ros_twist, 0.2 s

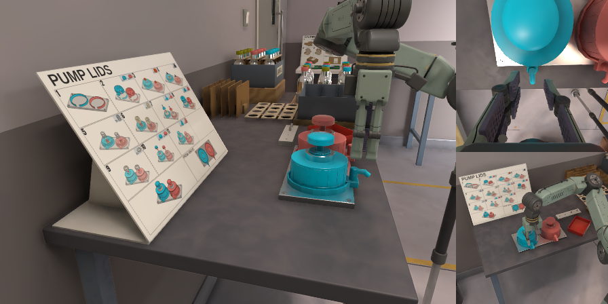R 553 203 98, 1 1 -100, -29 -96 -1, 36. Base. Camera 793 804 315, 4 -94 -35, -100 -3 -2

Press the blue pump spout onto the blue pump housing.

twist: {linear: {x: -0.045, y: 0.012, z: 0.177}, angular: {x: 0.00, y: 0.00, z: 0.00}}
gripper: {position: 0.050}
cmd_vel: {linear: {x: 0.000, y: 0.000}, angular: {z: 0.00}}
